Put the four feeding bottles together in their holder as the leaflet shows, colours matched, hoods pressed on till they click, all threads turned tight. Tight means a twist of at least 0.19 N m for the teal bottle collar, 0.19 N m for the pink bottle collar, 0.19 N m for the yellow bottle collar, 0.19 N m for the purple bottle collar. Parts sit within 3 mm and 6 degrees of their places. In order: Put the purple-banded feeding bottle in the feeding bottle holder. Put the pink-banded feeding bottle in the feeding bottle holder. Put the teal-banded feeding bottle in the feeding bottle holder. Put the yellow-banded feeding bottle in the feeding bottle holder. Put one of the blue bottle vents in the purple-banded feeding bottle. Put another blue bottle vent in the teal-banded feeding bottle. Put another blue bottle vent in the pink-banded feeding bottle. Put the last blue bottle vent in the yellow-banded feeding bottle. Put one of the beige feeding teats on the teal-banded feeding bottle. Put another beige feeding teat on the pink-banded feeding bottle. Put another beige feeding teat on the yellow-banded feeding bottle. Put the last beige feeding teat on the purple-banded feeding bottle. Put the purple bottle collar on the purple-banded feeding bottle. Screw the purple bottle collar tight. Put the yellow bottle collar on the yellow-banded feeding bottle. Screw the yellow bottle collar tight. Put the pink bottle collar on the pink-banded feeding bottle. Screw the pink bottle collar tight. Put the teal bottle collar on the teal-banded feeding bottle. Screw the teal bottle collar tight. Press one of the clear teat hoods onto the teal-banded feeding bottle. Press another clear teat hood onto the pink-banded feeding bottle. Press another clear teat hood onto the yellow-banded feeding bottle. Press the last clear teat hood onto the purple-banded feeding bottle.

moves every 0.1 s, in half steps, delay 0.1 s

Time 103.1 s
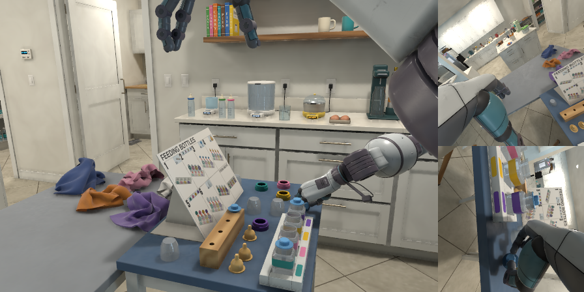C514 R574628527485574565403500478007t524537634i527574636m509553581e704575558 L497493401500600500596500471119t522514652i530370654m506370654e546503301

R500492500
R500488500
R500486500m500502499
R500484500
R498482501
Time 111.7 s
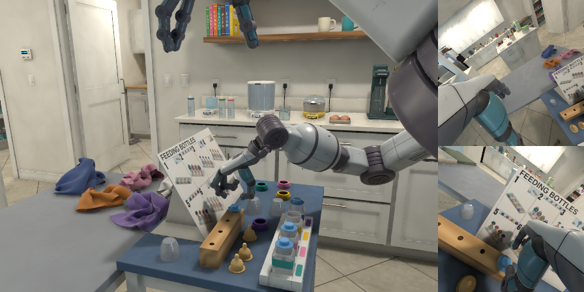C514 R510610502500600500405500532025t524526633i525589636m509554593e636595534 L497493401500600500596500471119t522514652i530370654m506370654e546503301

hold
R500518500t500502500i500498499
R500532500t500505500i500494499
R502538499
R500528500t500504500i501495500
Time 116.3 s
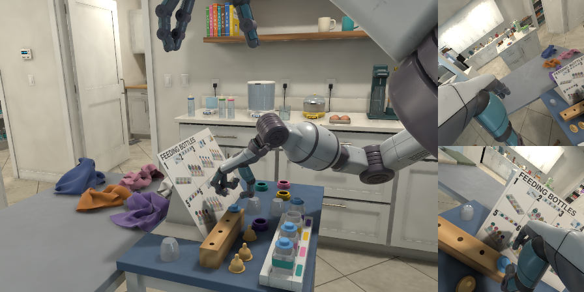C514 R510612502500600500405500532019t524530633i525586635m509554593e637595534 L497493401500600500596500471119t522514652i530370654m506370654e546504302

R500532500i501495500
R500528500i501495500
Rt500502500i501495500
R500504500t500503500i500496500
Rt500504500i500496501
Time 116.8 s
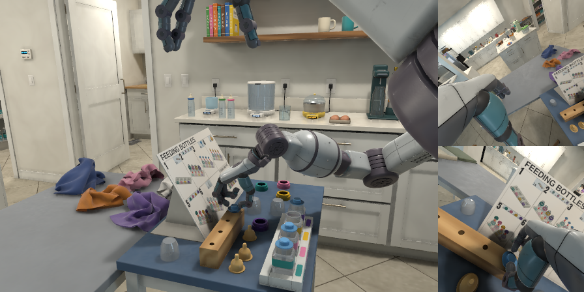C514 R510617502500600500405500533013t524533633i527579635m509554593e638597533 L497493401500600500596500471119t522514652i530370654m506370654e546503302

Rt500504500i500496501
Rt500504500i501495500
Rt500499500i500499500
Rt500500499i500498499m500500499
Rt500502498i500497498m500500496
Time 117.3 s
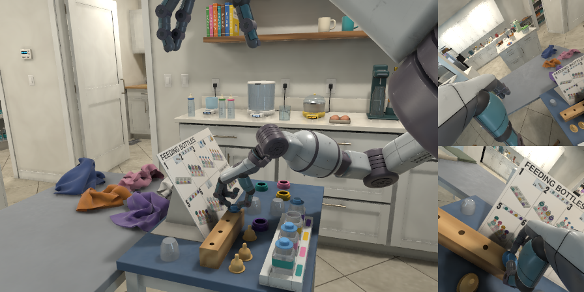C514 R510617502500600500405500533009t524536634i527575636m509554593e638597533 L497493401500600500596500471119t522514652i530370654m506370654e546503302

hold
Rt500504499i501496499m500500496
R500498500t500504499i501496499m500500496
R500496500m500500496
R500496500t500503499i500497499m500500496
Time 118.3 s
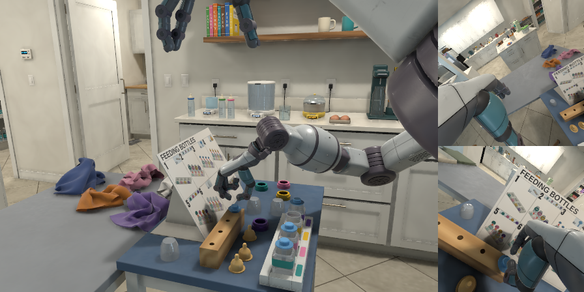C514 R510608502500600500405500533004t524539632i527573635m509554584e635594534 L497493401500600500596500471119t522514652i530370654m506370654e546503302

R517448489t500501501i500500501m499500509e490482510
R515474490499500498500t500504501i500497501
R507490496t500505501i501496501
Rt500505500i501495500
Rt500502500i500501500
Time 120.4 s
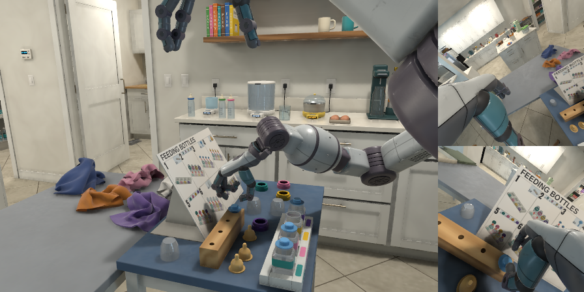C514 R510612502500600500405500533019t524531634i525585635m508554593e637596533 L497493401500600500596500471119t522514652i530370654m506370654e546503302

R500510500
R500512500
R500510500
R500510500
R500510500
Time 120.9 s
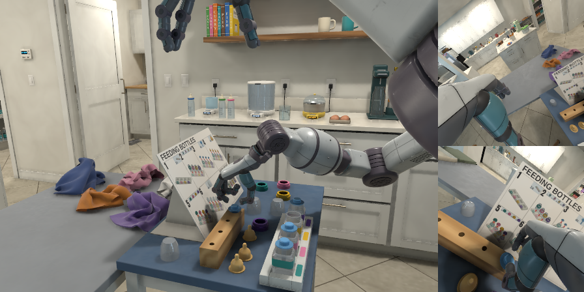C514 R510615502500600500405500533019t524531634i525585635m508554593e638597533 L497493401500600500596500471119t522514652i530370654m506370654e546503301

R500512500
R500512500
R500512500
R500510500
R500510500
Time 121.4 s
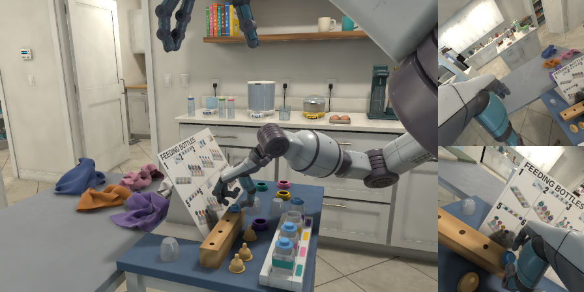C514 R510618502500600500405500533019t524531634i525585635m508554593e639598533 L497493401500600500596500471119t522514652i530370654m506370654e546503301

hold
R500504500
hold
hold
Rt500504500i500497501
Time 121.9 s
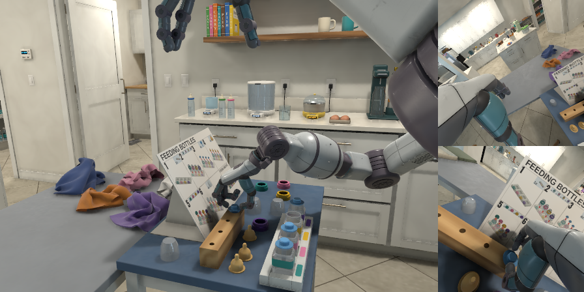C514 R510618502500600500405500533019t524531634i525585635m508554593e639598532 L497493401500600500596500471119t522514652i530370654m506370654e546503301

Rt500505500i501495501
Ri501495500
Ri500499499
Rt500499499i500497498m500500499
Rt500501499i500495498m501500497
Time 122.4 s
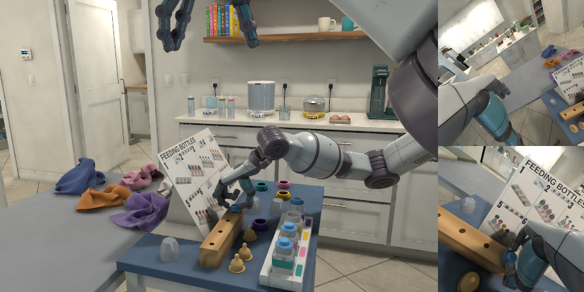C514 R510618502500600500405500533014t524535634i526583636m508554593e639598532 L497493401500600500596500471119t522514652i530370654m506370654e546503302

Rt500502498i501494498m501499496
Rm500500496
Rt500504498i501494498m500500496
Rm500500496
Rm500500496
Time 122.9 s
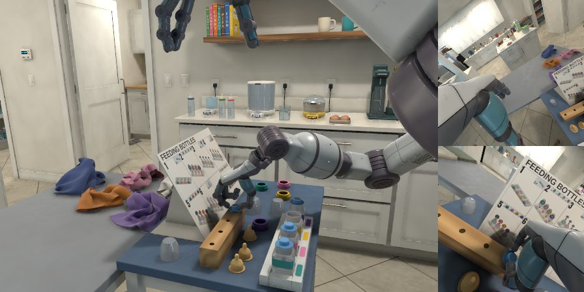C514 R510619502500600500405500533013t524534632i526582635m509554587e639598532 L496493401500600500596500471119t522514652i530370654m506370654e546503302

Rm500500496
Rt500504499m500500496
Rt500503500i500496499m500500498
R500498500t500501500i500499500m500500501
Rt500499500i500501500m500500503
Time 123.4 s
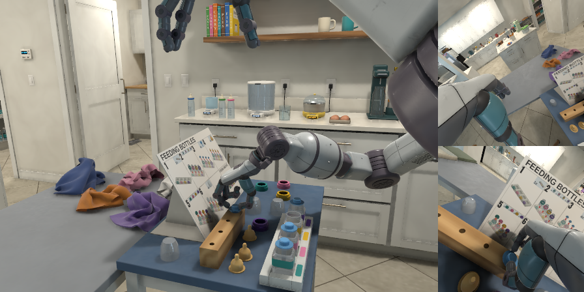C514 R510618502500600500405500533014t524534633i526582636m509554583e639598532 L497493401500600500596500471119t522514652i530370654m506370654e546503301

R500498500
R500498500t500499499i500501499m500500501
R500496500t500498500i500501500
R500496500i500501500
Ri500501500m500500503
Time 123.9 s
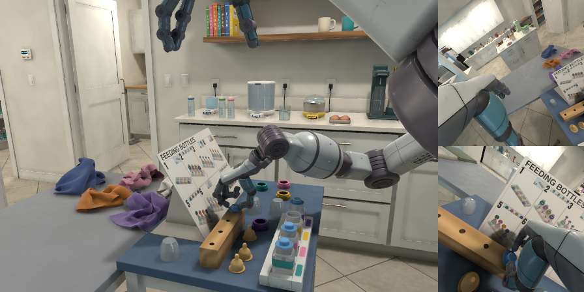C514 R510618502500600500405500533016t524532632i526584636m509554585e639598532 L497493401500600500596500471119t522514652i530370654m506370654e546503301

Rm500500505
Rm500500506
Rm500500505
hold
Rt500503501i500496500
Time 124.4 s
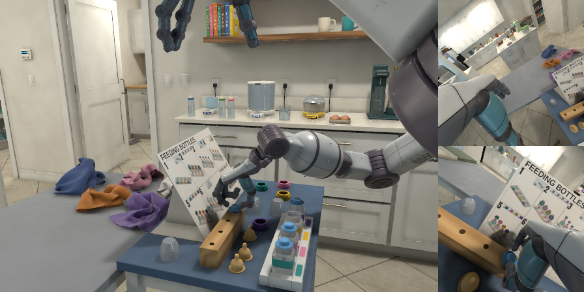C514 R510618502500600500405500533017t524532633i526584635m509554592e639598532 L497493401500600500596500471119t522514652i530370654m506370654e546503302

Rt500505501i501495500
Rt500504500i501495500
Rt500503500i501495500
Ri500495500
Rt500502500i500495500
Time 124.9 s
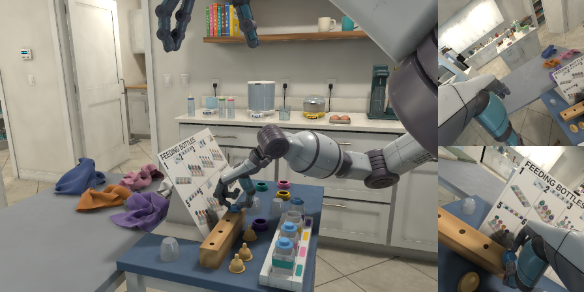C514 R510618502500600500405500533009t524536633i527578636m509554592e639598532 L497493401500600500596500471119t522514652i530370654m506370654e546503301

Rt500498499i500499499
Rt500501498i500498498m500500498
Rt501503498i501497498m500499496
Rt500502499i500498499
Rt500503500i500497500m500500496
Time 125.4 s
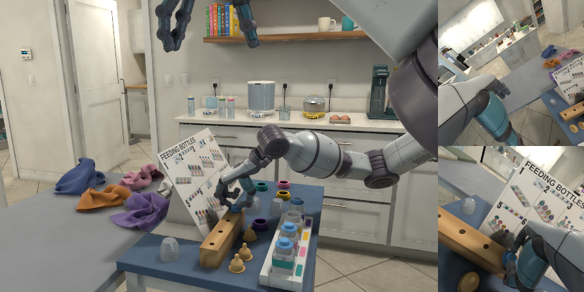C514 R510618502500600500405500533007t524537632i527576635m509553589e639598533 L497493401500600500596500471119t522514652i530370654m506370654e546503302

Rm500500496
hold
Rt500504499i500496499m500501497
hold
Ri501496499
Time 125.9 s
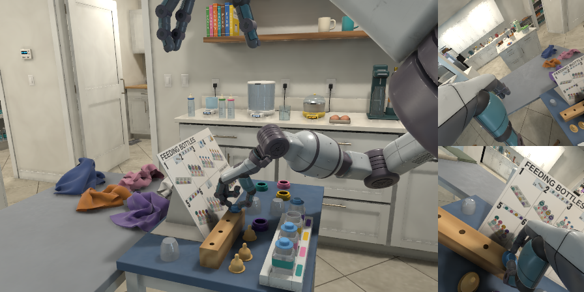C514 R510617502500600500405500533007t524537633i527575635m509554584e639598533 L497493401500600500596500471119t522514652i530370654m506370654e546503301

R500500500
hold
R500498500
R500496500
R500492500t501506499i501495498m500501498
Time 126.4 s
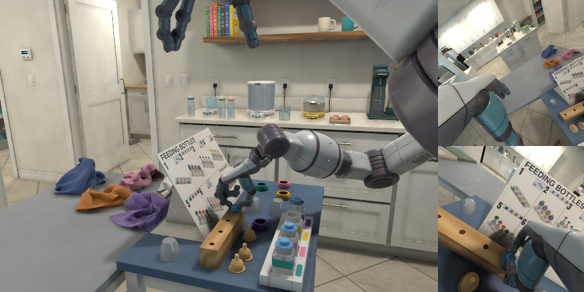C514 R510617501500600500405500533007t524537633i527575636m509554584e639597533 L497493401500600500596500471119t522514652i530370654m506370654e546503302

R500490500t501506498m500500497
R500486500
R500484500i501494498m500501497
R500480500
R500480500e494488508
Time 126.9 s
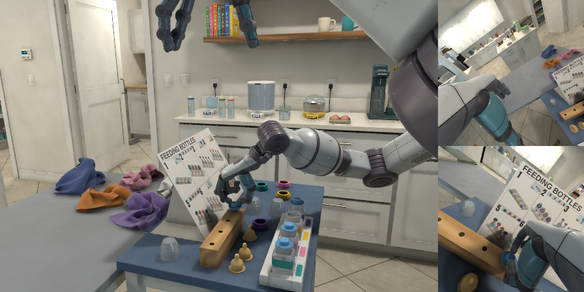C514 R510614502500600500405500533008t524537634i527574636m509556580e638597533 L497493401500600500596500471119t522514652i530370654m506370654e546503301

R500480500
R500484500
R500490500
hold
hold
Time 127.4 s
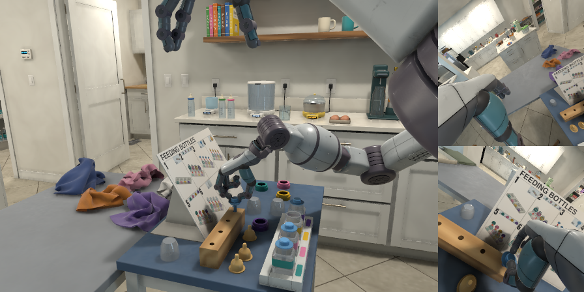C514 R510610502500600500405500533008t524537634i527574636m509556579e637595534 L497493401500600500596500471119t522514652i530370654m506370654e546503301

hold
R500476500
R502450499
R506438495
R518450488
R538458474
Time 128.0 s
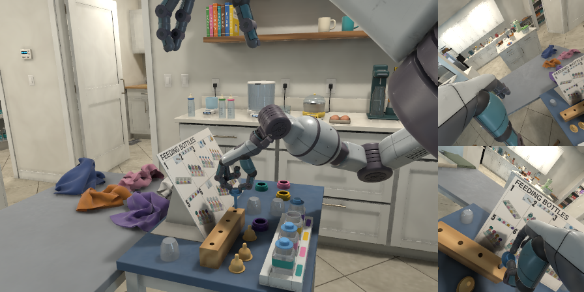C514 R512600500500600500405500533008t524537634i527574636m509556579e634592535 L496493401500600500596500471119t522514652i530370654m506370654e546503301

R558460460
R576462448
R587464442e522504508
R594470441e522506508
R594478441e522508505
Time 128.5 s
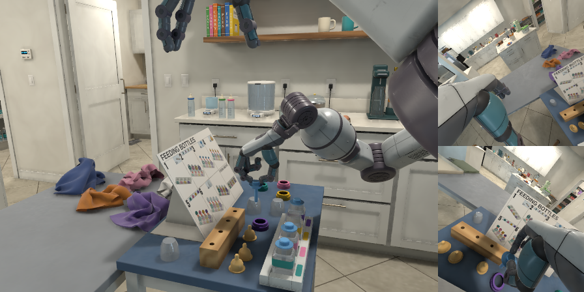C514 R531590488499600500406499533008t524537634i527574636m509556579e639593537 L497493401500600500596500471119t522514652i530370654m506370654e546503301

R594490441
R585496443
R570508453
R551518464
R528540480
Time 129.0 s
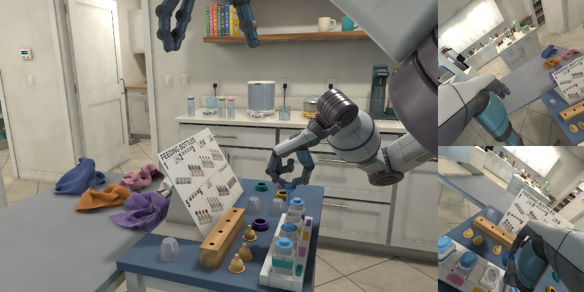C514 R550590476499600500406499533008t524537634i527574636m509556579e646598536 L497493401500600500596500471119t522514652i530370654m506370654e546503302

R511560494
R501570502
R500562503
R500540500e523506502
hold
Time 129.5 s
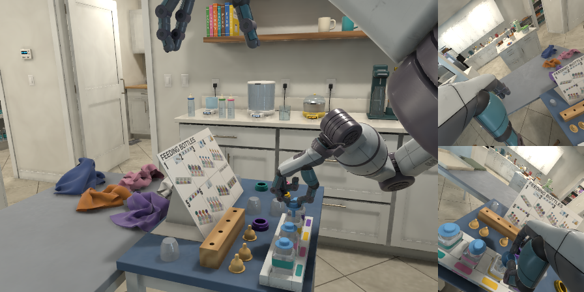C514 R552605475500600500406500533008t524537634i527574636m509556579e654602535 L497493401500600500596500471119t522514652i530370654m506370654e546504302

hold
hold
R502502499t502506498i500494496m500500499
R502504499496500501500
R502506499
R500508500
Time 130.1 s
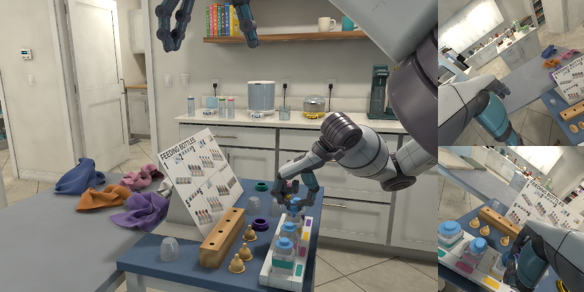C514 R552605475500600498406500533008t525537634i527574635m509556579e656602536 L496493401500600500596500471119t522514652i530370654m506370654e546504302

R500510500
R500512500
R500510500
R500510500
R500510500
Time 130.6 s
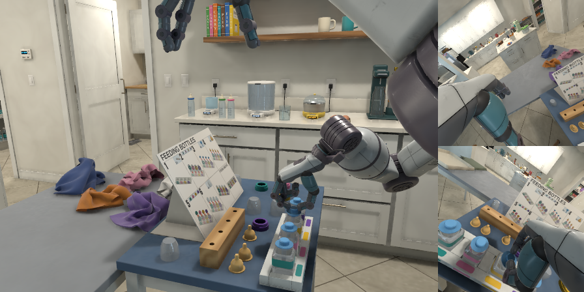C514 R552608475500600498406500533008t525537634i527574635m509556578e657603535 L496493401500600500596500471119t522514652i530370654m506370654e546503302

R500510500
R500506500
hold
R500502500
hold
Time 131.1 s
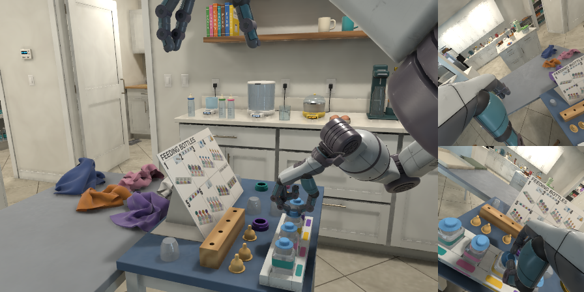C514 R552609475500600498406500533008t525537634i527574635m509556578e658603535 L497493401500600500596500471119t522514652i530370654m506370654e546503302

hold
R500500500t500504498i501496498
R500498500t500501499i500499499
Rt500499500i500501500
hold
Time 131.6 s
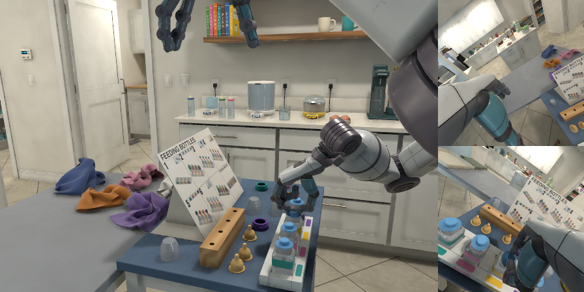C514 R552609475500600498406500533008t525537634i527574635m509556578e658603535 L497493401500600500596500471119t522514652i530370654m506370654e546504302

Rt500499500i500501500
Rt500498500i500504500m500499503
Rt499495500i499508500m500498508
R500494500t499492500i498510500m500498509
R497474500t499491500i498510500m500499509
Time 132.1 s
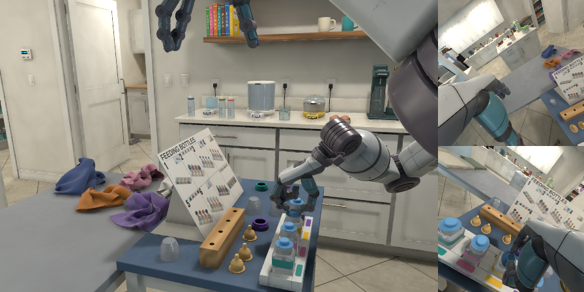C514 R552609475500600498406500533016t525532634i526582635m509554585e658603535 L497493401500600500596500471119t522514652i530370654m506370654e546504302

R492450496t499495500m500500507
R475434482t500499500
R459432472503500497500
R457448476
R466470487e447482489
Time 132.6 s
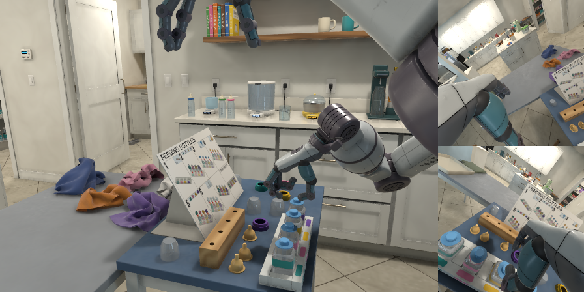C514 R545594471500600499405500533023t524528634i525588635m509554592e641600531 L497493401500600500596500471119t522514652i530370654m506370654e546503302

R482488497e477488498
R494494502501500502500
hold
hold
hold
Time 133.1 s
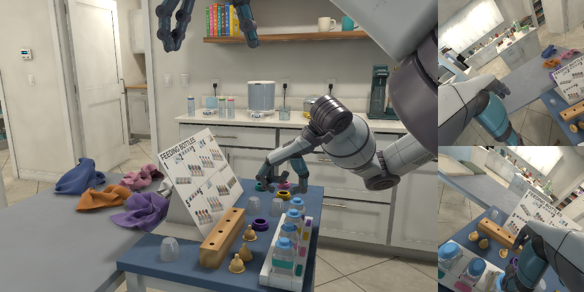C514 R543593471500600500405500533023t524528634i525589635m509554592e639599531 L497493401500600500596500471119t522514652i530370654m506370654e546503302

R499500498
hold
hold
hold
R499500498t500499501i500502502m500500501
Rt500493509i499510511m499502514
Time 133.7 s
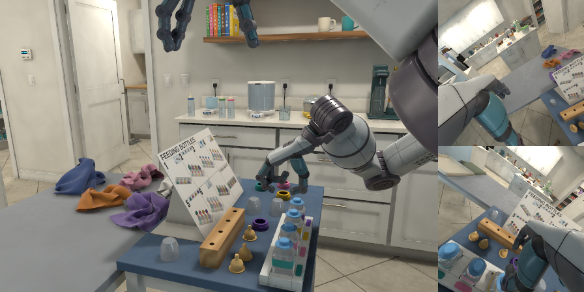C514 R543593470500600500405500533023t524528634i525589636m509554592e639599531 L497493401500600500596500471119t522514652i530370654m506370654e546503301

Rt501479519i501525519m498514539
Rt499468517i503532515m497548556
Rt500466508i505526506m498571545
Rt497479501i505513501m499562522
Ri503506499m500529503
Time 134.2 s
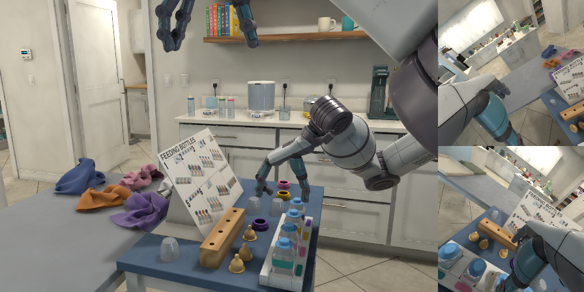C514 R543593470500600500405500533114t524489652i529627654m506619655e638599531 L497493401500600500596500471119t522514652i530370654m506370654e546503301

Rt498497499i501503499m500511499
Rm500504500
hold
hold
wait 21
R497478487t499508502i500502500m500498500
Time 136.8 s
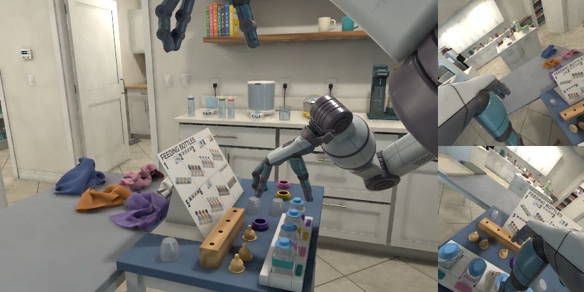C514 R543593470500600500405500533119t522486652i529625655m506630654e638599531 L497493401500600500596500471119t522514652i530370654m506370654e546503301

R492458468500498500500t499511502i500498500m500495500
R481448438500488500500t500514502i500494500m500492500
R469456417500474500500t500512500i500491500m500490500
R451474408500458500500t500510500i500490500m500489500
R439494413500448500500t500509499i500490499m500489500
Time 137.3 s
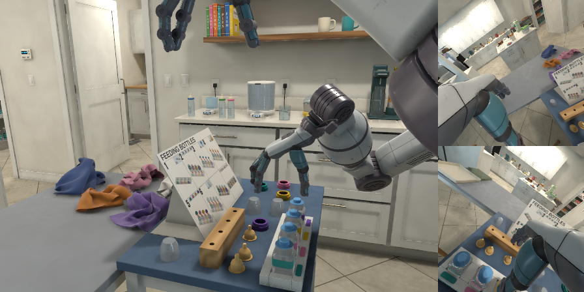C514 R538583457500600500402500521097t522502654i529617655m506621654e623596523 L497493401500600500596500471119t522514652i530370654m506370654e546503301

R425518430500444500500t500510500i500490500m500489500
R413534447497444500500t500511500i500490500m500489500
R411556470497444500500t500510500i500490500m500489500
R417574487497444503500t500503500i500491500m500489500
R436590498497444503500t500502500i500496500m500495500
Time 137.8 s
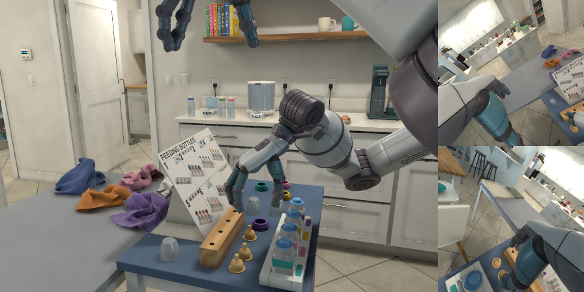C514 R518591442501600501404502473065t521517653i529601655m506603654e615593518 L497493401500600500596500471119t522514652i530370654m506370654e546503301

R454600504497448503500t500498500i501500500m501500500
R473604504497454503500t500503500i500498500m500500499
R484602505497460503500t500499500i500498500m500498500
R493586504498474501500t499500500i500499500m499500500
R497566503498488501500t500504500i500497500m500498501
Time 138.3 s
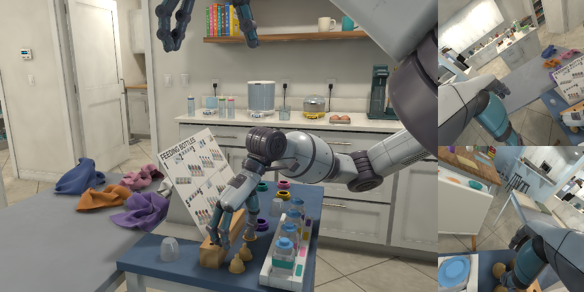C514 R509615442500600500423501436061t521517653i530597655m506599654e619596519 L497493401500600500596500471119t522514652i530370654m506370654e546503301

R500538500t500501500i501500500m500499500
Rt500502500i500498500
Ri500501500m500499500
hold
hold
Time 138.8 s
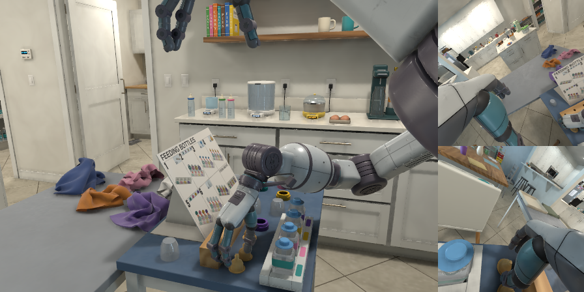C514 R509621442500600500425500434058t521519653i530597655m506597655e620598518 L497493401500600500596500471119t522514652i530370654m506370654e546503301

hold
hold
R500500503
hold
R501500502
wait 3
R500516500t500503500i500496500m500496500
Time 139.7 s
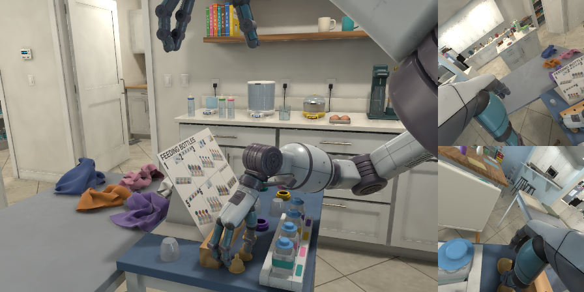C514 R509621443500600500425500434058t521519653i530597655m506597655e621598518 L497493401500600500596500471119t522514652i530370654m506370654e546503301

R500532500t500505500i500495500m500495500e507506502
R500538500i500494500m500495500
R498530501t500504500i500494500m500495500
R500516500t500504500i500494500m500495500
Rt500504500i500494500m500495500
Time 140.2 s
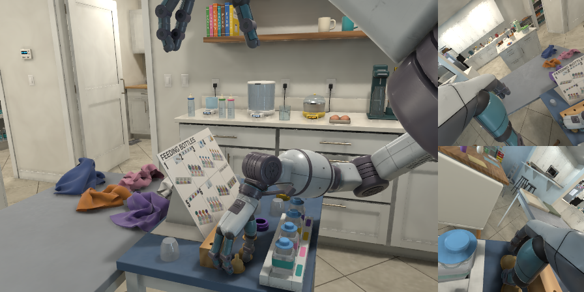C514 R509628442500600500425500434042t521525653i530587655m506589655e622599518 L496493401500600500596500471119t522514652i530370654m506370654e546503302

Rt500504500i500494500m500495500
Rt500504500i500494500m500495500
Rt500505500i500494500m500495500
Rt500505500i500494500m500495500
Rt500505500i500494500m500495500
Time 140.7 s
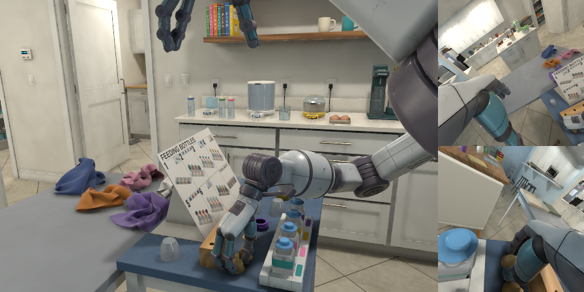C514 R509628442500600500425500434030t522531654i530579655m506582655e622599518 L497493401500600500596500471119t522514652i530370654m506370654e546503302

Rt500501500i500498500m500495500
Rm500495500
Rm500495500
Rt500504499i500496499m500499499
Rt500509498i500494498
